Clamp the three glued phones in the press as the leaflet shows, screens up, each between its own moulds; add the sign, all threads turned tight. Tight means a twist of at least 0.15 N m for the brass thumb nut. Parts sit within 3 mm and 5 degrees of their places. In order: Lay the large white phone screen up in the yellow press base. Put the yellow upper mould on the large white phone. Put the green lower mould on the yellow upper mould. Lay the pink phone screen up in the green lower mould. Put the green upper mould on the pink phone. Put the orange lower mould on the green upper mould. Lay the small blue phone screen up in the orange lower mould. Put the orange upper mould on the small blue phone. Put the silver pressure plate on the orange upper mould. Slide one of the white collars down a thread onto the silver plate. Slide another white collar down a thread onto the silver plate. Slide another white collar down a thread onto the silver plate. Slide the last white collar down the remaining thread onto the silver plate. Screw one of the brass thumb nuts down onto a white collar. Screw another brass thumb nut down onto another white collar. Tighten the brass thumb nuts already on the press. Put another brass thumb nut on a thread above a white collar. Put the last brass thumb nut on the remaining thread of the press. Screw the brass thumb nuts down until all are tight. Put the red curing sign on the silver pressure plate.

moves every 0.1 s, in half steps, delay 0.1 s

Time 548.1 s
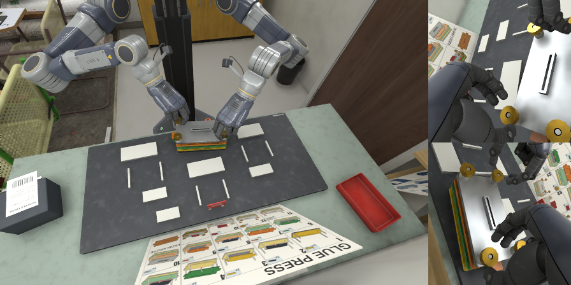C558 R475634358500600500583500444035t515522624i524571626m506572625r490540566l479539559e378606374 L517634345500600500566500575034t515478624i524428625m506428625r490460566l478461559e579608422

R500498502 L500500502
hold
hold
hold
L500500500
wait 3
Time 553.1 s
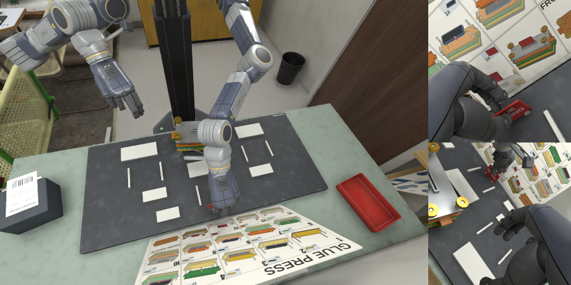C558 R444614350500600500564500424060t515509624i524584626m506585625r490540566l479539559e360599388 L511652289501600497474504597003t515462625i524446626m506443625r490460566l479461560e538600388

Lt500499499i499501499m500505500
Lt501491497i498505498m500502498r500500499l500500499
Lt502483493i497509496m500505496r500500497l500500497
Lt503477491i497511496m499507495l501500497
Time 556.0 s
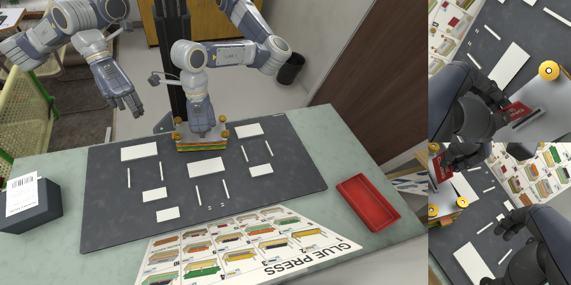C558 R444614351500600500564500424060t515509624i524584626m506585625r490540566l479539559e360599388 L496630346515591538491463592000t514460624i524448626m506446625r490457556l478459551e551594391

hold
L501502506498494498500
L499504508494488497500
L499506506494488497500e500498500
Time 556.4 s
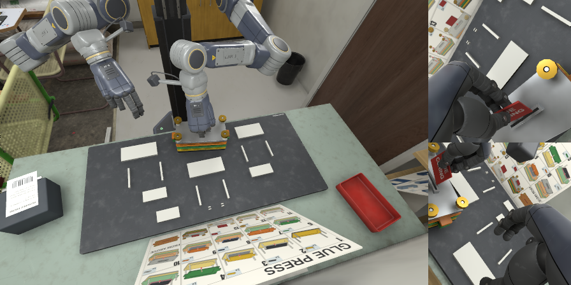C558 R444614350500600500564500424060t515509624i524584626m506585625r490540566l479539559e360599388 L496631346515591538489463592000t514460624i524448626m506446625r490457556l478459551e550594391

L499504506495492497500
L501504504498494498500e504488499
L501504504e506486499
L503504504e506492501
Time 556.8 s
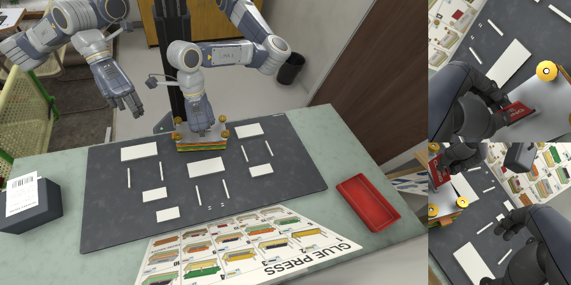C558 R444614350500600500564500424060t515509624i524584626m506585625r490540566l479539559e360599388 L495632347515592536482467593000t514460624i524448626m506446625r490457556l478459551e550592391

L501504506498502500500
L500502512484502498500
L501500518469500496500
L499496522465498497500
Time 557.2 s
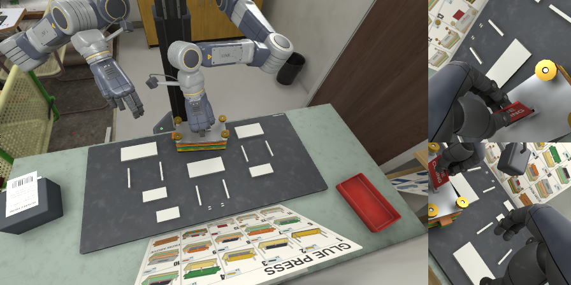C558 R444614350500600500564500424060t515509624i524584626m506585625r490540566l479539559e360599388 L495633348515594531482472594000t514459624i524448625m506446625r490457556l478459551e552592391

L499498522465500497500
L497500519463500497500
L495500519465500499500e511502507
L496500513480500503500
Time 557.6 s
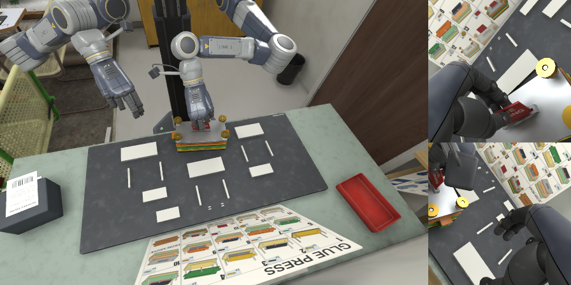C558 R444614351500600500564500424060t515509624i524584626m506585625r490540566l479539559e360599388 L495633351518598504481499598000t514459624i524448625m506446625r490457556l478459551e556594394

L499500504493500507500
L505500503498500514500
L508502503499500520500
L510504503499500520500t504480492i498509497
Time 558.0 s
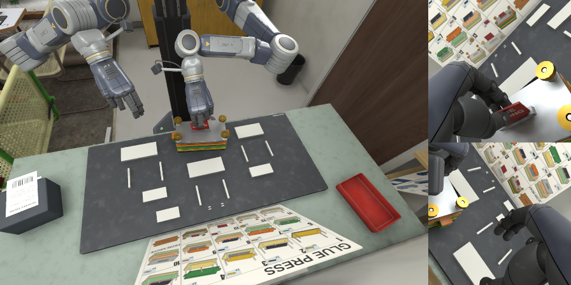C558 R444614350500600500564500424060t515509624i524584626m506585625r490540566l479539559e360599388 L494633352512599495481508598000t514459624i524448625m506446625r490457556l478459551e559596396

L510504503499500518500
L506506503
L503506504
L503506504500500502500
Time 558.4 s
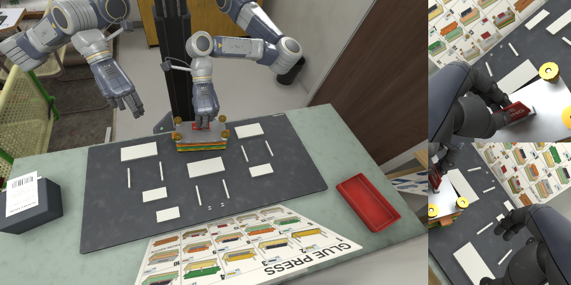C558 R445614351500600500564500424060t515509624i524584626m506585625r490540566l479539559e360599388 L496634352500600494480506598000t515459624i524448626m506446625r490457556l478459551e565600402

L502504502
hold
hold
hold
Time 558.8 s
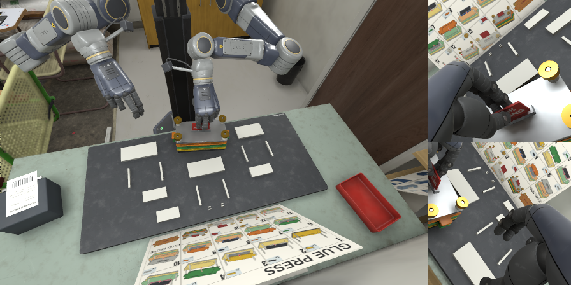C558 R445614351500600500564500424060t515509624i524584626m506585625r490540566l479539559e360599388 L496635352499600494480506598000t515459624i525448626m506446625r490457556l478459551e566601403

R511496505 Lt502490497i498505498m499504498
R521496505 L500500502t501500500i500501500m500501500
R525498505 Lt500501500i500498500m500499500
R521502505 L503496504t500502500i500497500m500497500
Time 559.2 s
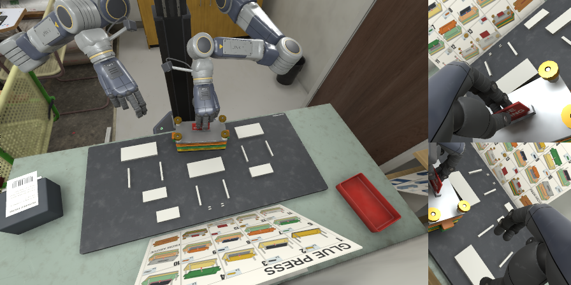C558 R447613351500600500564500424060t515509624i524584626m506585625r490540566l479539559e361598386 L496635352499600494480506598000t515461625i525447626m506445625r490457556l478459551e566601403

R513502504 L507478507500504498500t500503500i500494501m500496500
L516456512500508498500t500507500i500490500m500492500r500501502l500501501e519474505
L538448523502514500500t500515500i499487499m500485500r500504504l501503503e540470527
L559446534504518499500t501521499i499483499m500480500r500501505l501502505
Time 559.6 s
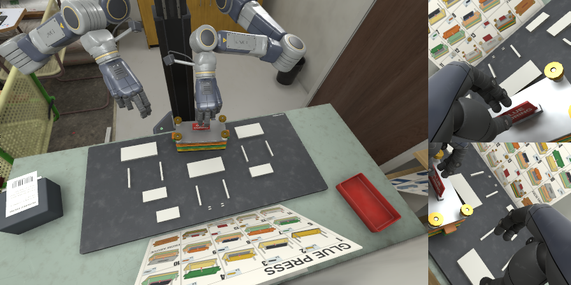C558 R449614351500600500564500424060t515509624i524584626m506585625r490540566l479539559e363597383 L499629353500600494484506599013t514467625i524439626m506438625r490458557l478459551e567598403

L571450543504522499500t501522499i500480499m500479500r500501503
L575458546504522499500i500484500m500487500r500499504l500500502
R500498502 L577462546504522499500t500507500i500491500r500499503l500500502e559498589
L575466544504522499500m500499500r500500503e551500592
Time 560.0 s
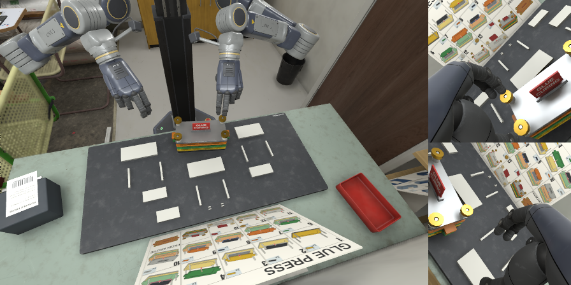C558 R450614351500600500564500424060t515509624i524584626m506585625r490540566l479539559e363597384 L514619363499600497500503600058t515490624i524417626m506416625r490459562l479461556e581596417

L569472543504518497500l500500502e540506585
L562480538502516500500e527512581
L549490530502514500500r500501501l501500502
L533498522502510500500r500501501
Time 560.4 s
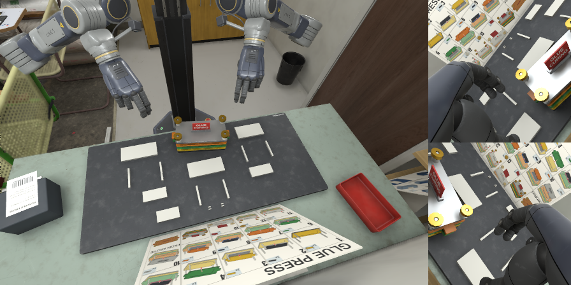C558 R450614351500600500564500424060t515509624i524584626m506585625r490540566l479539559e363597384 L529613371500600499514501599060t515491624i524416626m506416625r490459564l478461558e590597437

L516502510r500501501
Lr500500501
hold
hold
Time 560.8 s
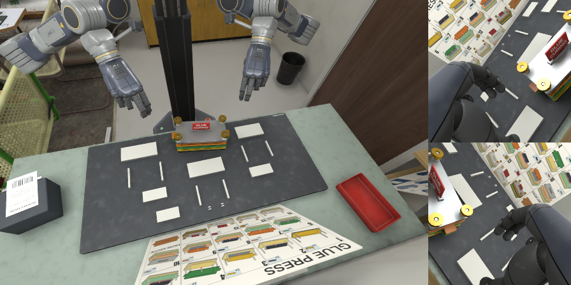C558 R450614351500600500564500424060t515509624i524584626m506585625r490540566l479539559e363597384 L532614373499600500518501598060t515491624i524416626m506416625r490460566l479461559e591599443

hold
hold
hold
hold
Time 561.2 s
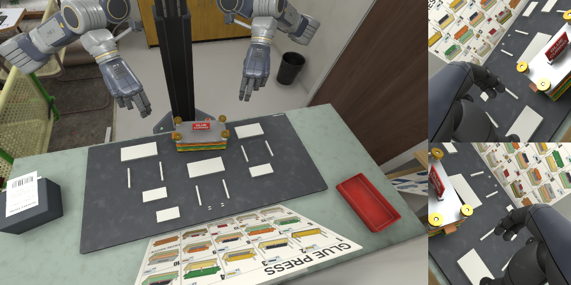C558 R450614351500600500564500424060t515509624i524584626m506585625r490540566l479539559e363597384 L532614373500600500517500598060t515491624i524416626m506416625r490460566l479461559e591599443

L498500502
hold
hold
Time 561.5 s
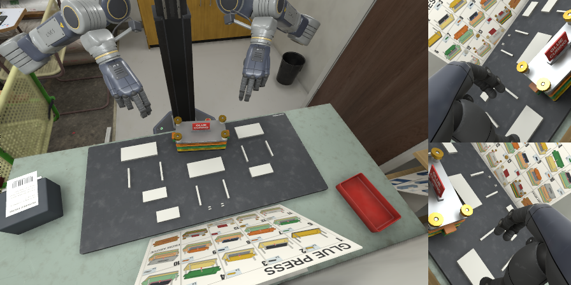C558 R450614351500600500564500424060t515509624i524584626m506585625r490540566l479539559e363597384 L532614373500600500517500598060t515491624i524416626m506416625r490460566l479461559e591599443

hold
hold
hold
hold
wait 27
done
